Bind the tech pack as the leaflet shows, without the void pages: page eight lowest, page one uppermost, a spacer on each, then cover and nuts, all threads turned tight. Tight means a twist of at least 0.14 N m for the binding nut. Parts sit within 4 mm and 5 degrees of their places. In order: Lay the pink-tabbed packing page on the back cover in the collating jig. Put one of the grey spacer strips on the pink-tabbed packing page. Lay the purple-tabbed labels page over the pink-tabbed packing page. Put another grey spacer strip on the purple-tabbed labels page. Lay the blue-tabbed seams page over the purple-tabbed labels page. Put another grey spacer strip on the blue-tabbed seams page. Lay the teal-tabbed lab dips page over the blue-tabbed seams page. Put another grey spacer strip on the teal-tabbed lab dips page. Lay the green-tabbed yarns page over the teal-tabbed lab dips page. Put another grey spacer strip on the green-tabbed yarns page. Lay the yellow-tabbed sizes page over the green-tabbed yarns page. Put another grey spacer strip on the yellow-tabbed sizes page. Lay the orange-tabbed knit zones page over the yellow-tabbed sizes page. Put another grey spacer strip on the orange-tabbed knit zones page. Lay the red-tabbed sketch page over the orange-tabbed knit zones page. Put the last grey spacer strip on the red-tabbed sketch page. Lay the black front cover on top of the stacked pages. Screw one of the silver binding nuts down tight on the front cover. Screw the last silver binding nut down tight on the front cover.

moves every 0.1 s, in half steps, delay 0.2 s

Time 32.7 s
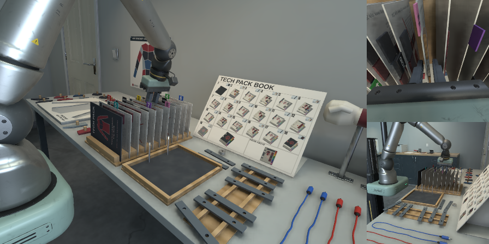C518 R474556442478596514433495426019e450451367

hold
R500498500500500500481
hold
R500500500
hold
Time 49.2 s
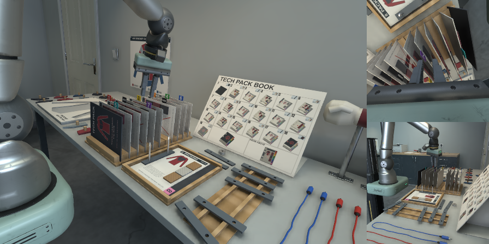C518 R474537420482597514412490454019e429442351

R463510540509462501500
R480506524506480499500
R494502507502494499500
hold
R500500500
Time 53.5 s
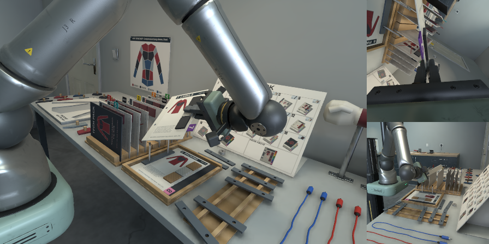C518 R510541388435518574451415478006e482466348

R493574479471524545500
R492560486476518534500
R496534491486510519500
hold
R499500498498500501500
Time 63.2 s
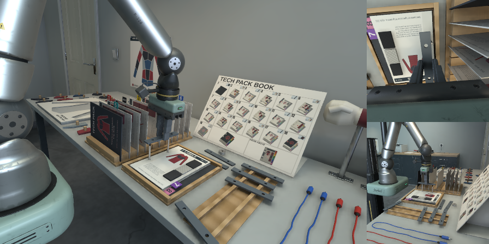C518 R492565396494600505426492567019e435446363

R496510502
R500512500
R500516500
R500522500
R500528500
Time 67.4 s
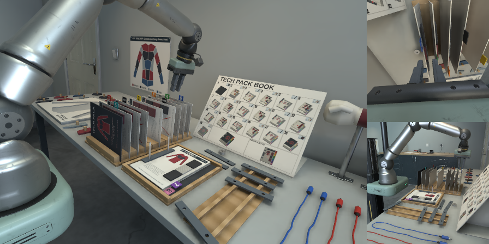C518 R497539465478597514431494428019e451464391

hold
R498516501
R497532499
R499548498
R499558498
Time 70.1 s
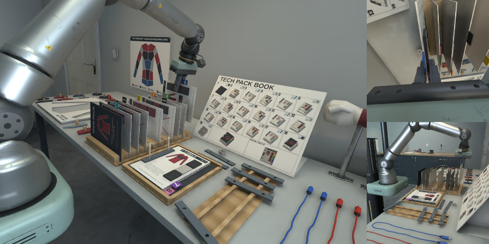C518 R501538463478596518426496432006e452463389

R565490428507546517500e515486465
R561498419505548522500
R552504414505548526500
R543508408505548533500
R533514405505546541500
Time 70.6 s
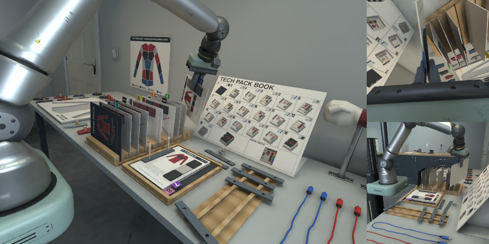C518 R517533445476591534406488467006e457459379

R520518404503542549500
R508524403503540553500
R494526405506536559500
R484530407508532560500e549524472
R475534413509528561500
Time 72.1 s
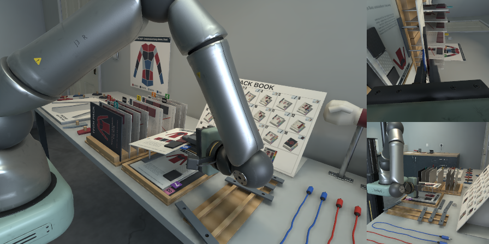C518 R509560382446515583489401510006e492476345

hold
R506500498502500499500
R507498497502502499500
R509498496502504499500
R507498497502504499500
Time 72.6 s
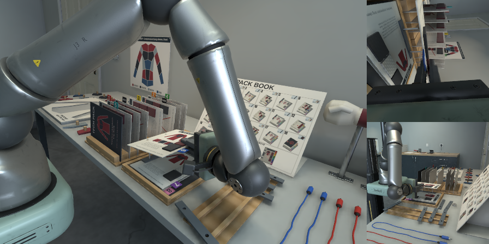C518 R509561381447513584490401509006e493477344

R506502498
R502508499
R500512500
R500512500
R500514500497500497500
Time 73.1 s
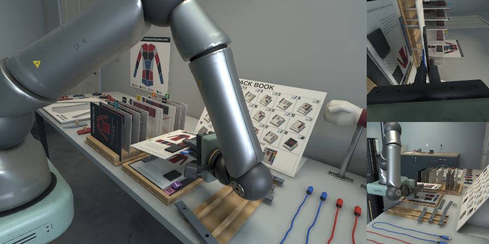C518 R511561381449513585490401509006e494478343

R498516501495500493500
R498520501492500492500
R498524501492500492500
R499526503492500492500
R499524503492500492500
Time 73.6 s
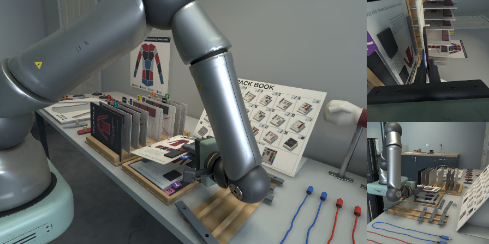C518 R511566381450517585486402512006e494479343

R498518501493500494500
R498510501496500495500
hold
hold
R500500500500500500521
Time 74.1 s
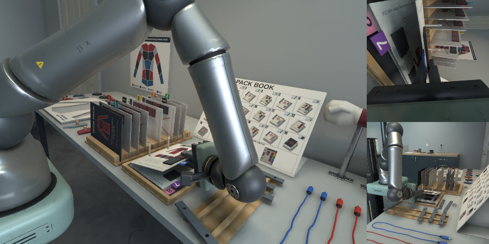C518 R510571381451526583480404518006e494479345

hold
hold
hold
R500500500500500500520
hold
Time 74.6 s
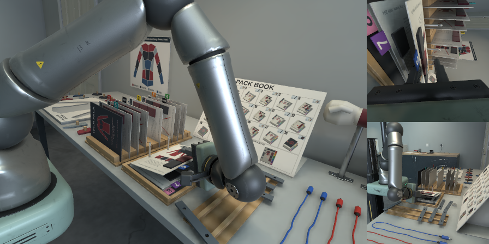C518 R510571381451526583480404518027e494478345

hold
hold
R508500492
R517500484
R528500475
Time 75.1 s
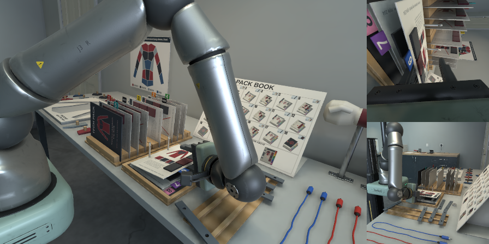C518 R510571381451526583480404518047e494478345

R534500468
R541490463
R543482464498502501495
R546482480488512503500
R545488503476522504495
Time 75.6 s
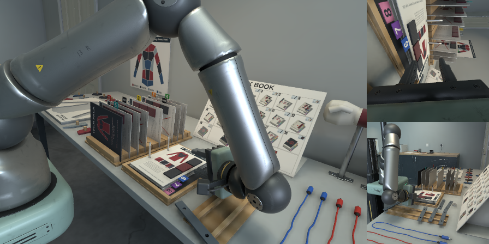C518 R519570373451526583480404518047e497482341

R545492524466532506500
R545496539457538507495e459452550
R543498549451542508500
R542502556447546510500
R541506559446548510500
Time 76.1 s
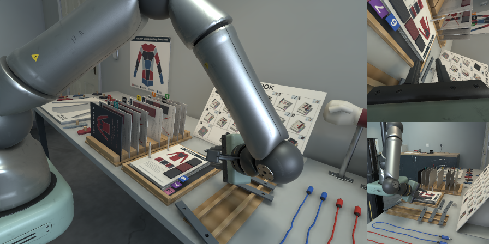C518 R532567377471549582494413550032e491474346

R538510562446548510500
R531514563446548510500
R528518560446548510500
R524524557446548510500
R518530553446548510500
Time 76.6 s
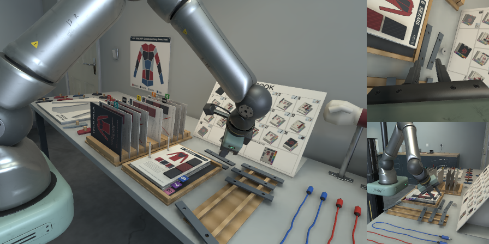C518 R542570394496584555532449580032e475464365

R513534545449544509500e468552612
R507536536453540507500
R503534527460534508500
R500530520470528506500
R499518509484516503500
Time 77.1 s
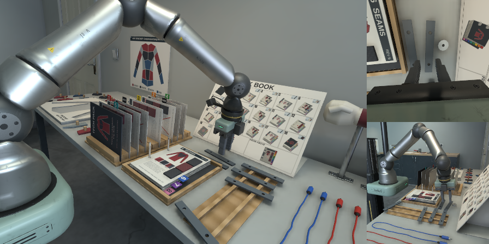C518 R546578406502599511568491573032e466474393

R500506504
hold
hold
R499516498
R499530498
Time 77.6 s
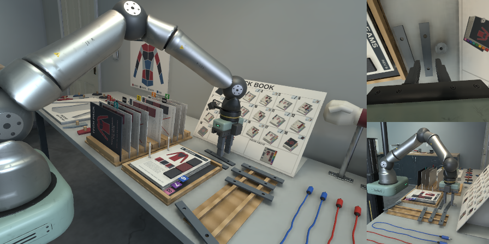C518 R546581408500600500575500566032e465482401

R500528500
R500514500
R499506498
hold
hold
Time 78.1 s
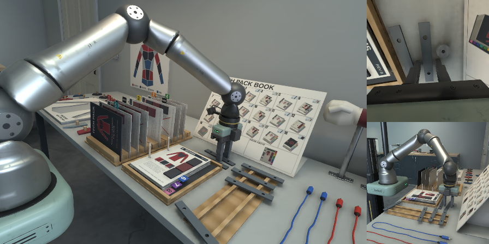C518 R546586408500600501575500566032e467484402

R500500500498500501468
hold
hold
hold
hold
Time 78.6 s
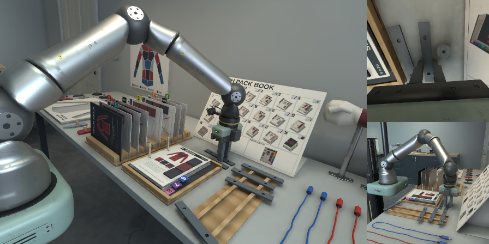C518 R546587408500600500575500566019e467485402

hold
R500486500
R498472501500496500500
R485464496502480499500
R471464488503462501500
R455460482502446504500
R446460480502436506500
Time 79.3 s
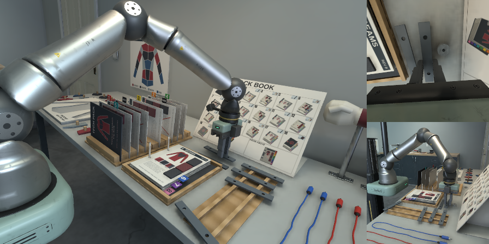C518 R544582408500600500571500571019e465481400

R436462477502432506500
R431464475502430504500e458440457
R423464479502426504500e452442453
R421468479503426503500e453444446
R420474480503428503500
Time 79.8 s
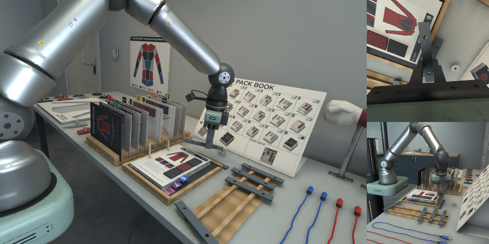C518 R529571402496600502518499598019e455464389

R418480485503430501500
R421486493504432500500
R426492495506436499500
R438498498506446498500
R451500502505458496500
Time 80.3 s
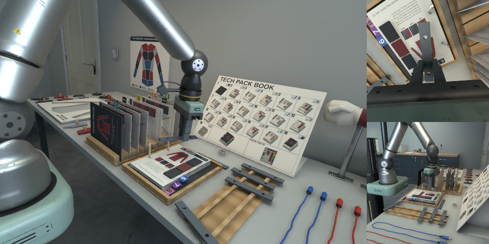C518 R507565397494600502451495587019e442451373

R472502501504478498500
hold
R500500500
R500500500498500501500
hold
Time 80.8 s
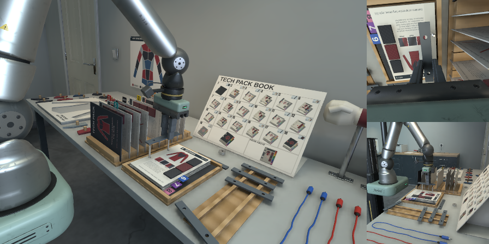C518 R496565397496600505427494568019e437446365

R499500503500500500500
R492500508503500501500
R486502513502500504500
R485504515502498504500
R488504512
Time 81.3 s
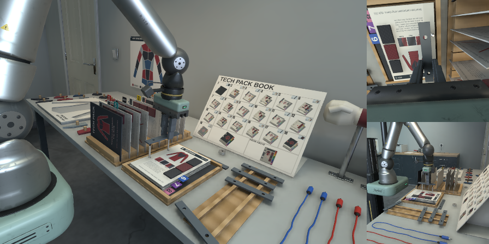C518 R495565398495600505427493568019e437447365

R493506505
R497508503
R500512500
R500516500
R500526500
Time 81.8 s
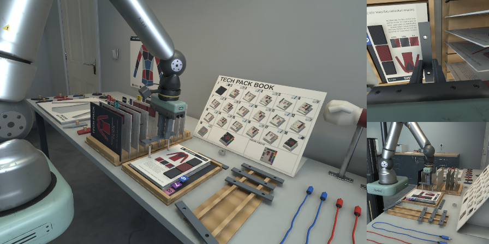C518 R493566401493600505426492567019e437447366

R500536500
R500544500
R500544500
R500534500
R500522500
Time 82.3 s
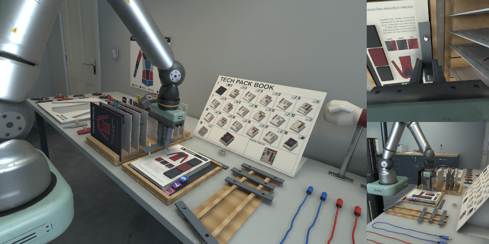C518 R493574400493600505426492567019e441450371

R500510500
hold
hold
R500500500500500500510
R500500500500500500506
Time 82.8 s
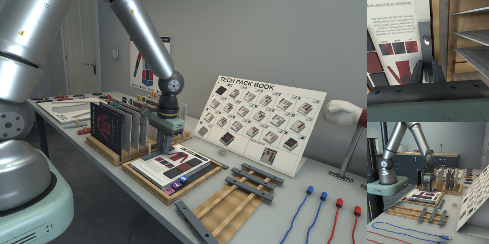C518 R493580400493600505426492567019e444452374

hold
hold
hold
hold
R502482499
R504458498
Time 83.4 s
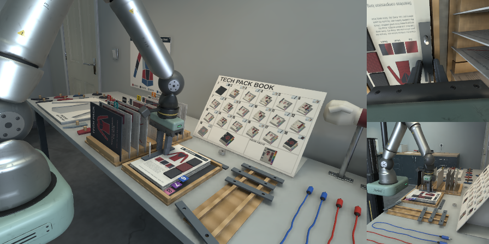C518 R493580400493600505426492567025e444452374

R505432496
R505414496500498500497
R496406495503486501500
R484406494506470499500
R474410496509454501500
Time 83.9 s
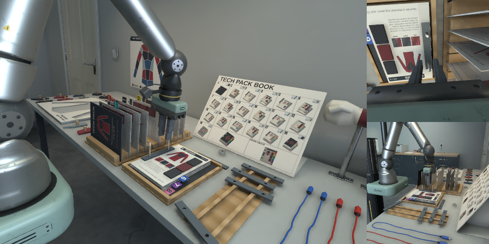C518 R493563400493600506425491565022e438447366

R463416501512444502497
R451430508513438501500
R438444513513432501500
R428464520513430499500
R420478528513430499500
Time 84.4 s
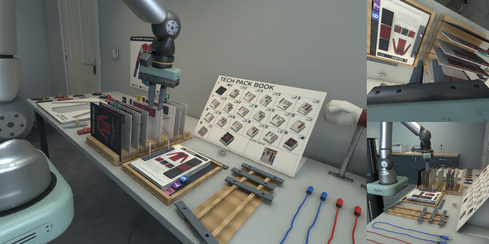C518 R483541400489599512403487520019e427441346

R415490530513430499500
R414500533513432499500
R418506533513436499500
R424510531513442499500
R438512527511450500500
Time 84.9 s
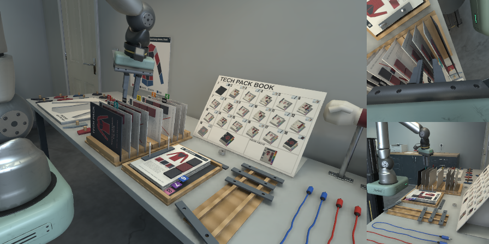C518 R461537408482597514412490454019e421441336

R450512521506462499500
R472506512504480500500
R491502504503494501500
hold
hold
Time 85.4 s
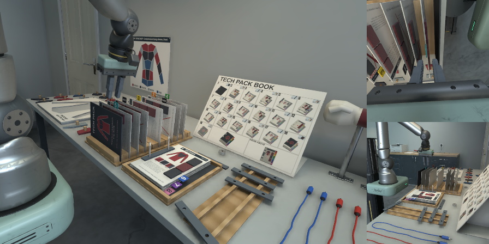C518 R448539413478597514433495426019e421440336

R499514498
R499532498
R499548498
R499556498
R499554498
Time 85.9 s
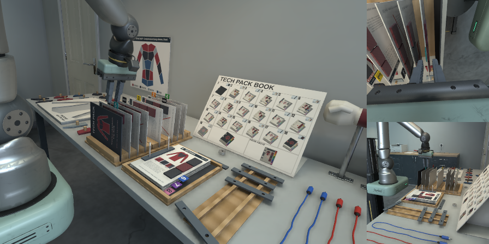C518 R448544413478596514433495426019e421440338

R499544498
R499528498
R499516498
hold
R500502500
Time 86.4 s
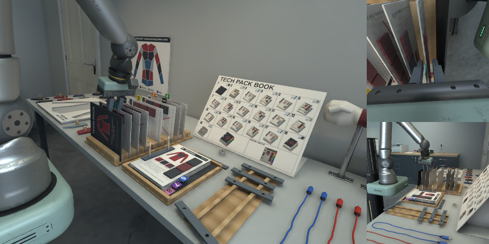C518 R447556413478596514433495426019e423441346

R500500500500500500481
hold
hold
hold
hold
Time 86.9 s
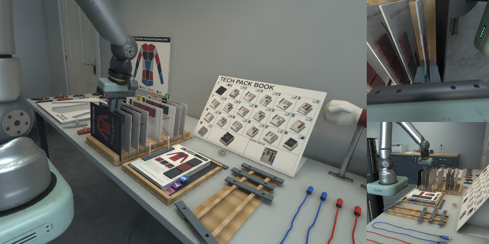C518 R447556412477596514433495426006e424441346

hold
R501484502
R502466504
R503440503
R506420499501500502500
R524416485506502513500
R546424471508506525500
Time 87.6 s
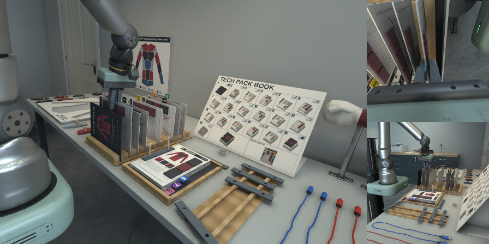C518 R448547413477596514433495426008e422441341

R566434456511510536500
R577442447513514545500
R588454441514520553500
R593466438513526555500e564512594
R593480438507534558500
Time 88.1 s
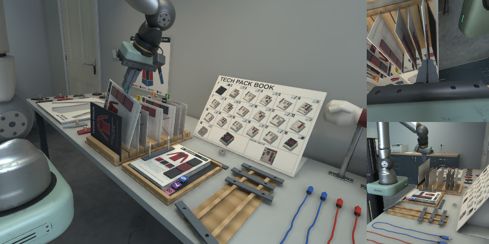C518 R464527402452583527429481432001e423441338

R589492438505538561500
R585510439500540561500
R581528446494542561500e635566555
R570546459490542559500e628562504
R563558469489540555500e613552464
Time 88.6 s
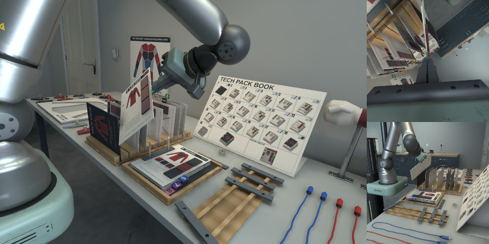C518 R488525386429547552430444455001e449449363

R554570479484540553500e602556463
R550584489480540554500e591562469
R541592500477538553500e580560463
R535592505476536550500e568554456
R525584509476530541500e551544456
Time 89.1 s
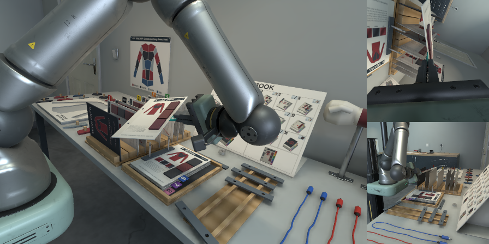C518 R504543380435519574460409488002e480466358

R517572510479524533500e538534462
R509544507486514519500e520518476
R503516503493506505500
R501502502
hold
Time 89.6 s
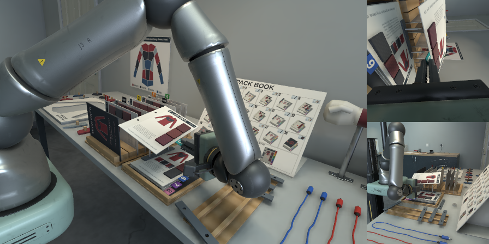C518 R509561381447512584490401508005e493478348

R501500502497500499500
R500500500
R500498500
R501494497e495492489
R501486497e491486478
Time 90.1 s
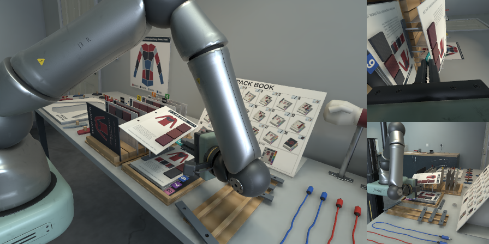C518 R509561381447513584490401509005e493478348

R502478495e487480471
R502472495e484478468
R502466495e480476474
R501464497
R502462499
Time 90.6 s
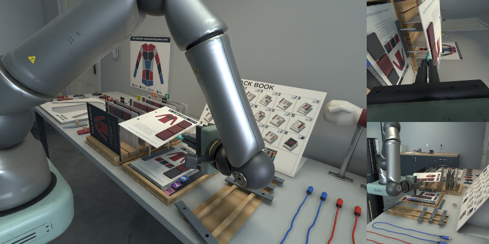C518 R509555380447513584490401509003e491474342

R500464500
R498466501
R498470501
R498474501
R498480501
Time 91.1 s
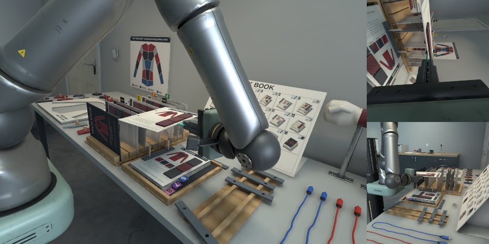C518 R509545380447513584490401509001e485467340

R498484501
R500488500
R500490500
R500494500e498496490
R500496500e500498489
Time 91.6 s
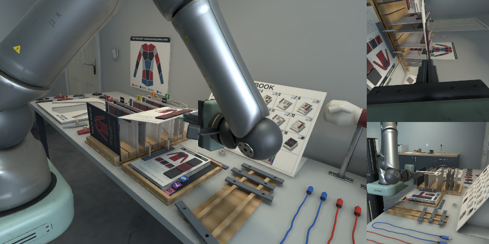C518 R509540380447514584489401510001e481464340

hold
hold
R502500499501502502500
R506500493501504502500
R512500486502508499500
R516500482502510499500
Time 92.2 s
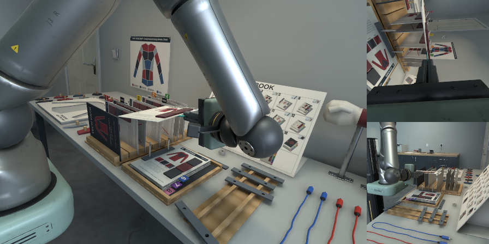C518 R509540380447514584490401510001e481464339

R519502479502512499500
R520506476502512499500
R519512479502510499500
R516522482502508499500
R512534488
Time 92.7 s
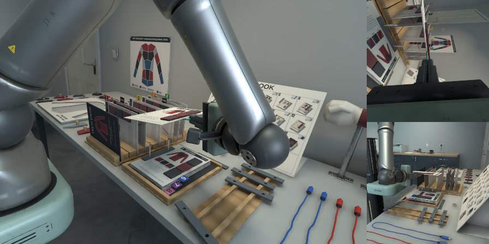C518 R513540375456513589490401509001e482464335

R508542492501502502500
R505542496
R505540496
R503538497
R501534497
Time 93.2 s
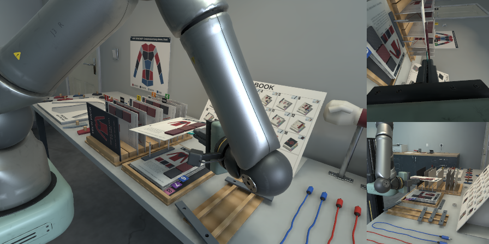C518 R517549372459512591491401508001e488471333

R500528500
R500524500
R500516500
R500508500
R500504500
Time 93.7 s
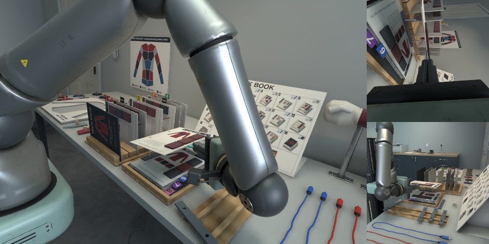C518 R517558371459512591491401509001e493476332

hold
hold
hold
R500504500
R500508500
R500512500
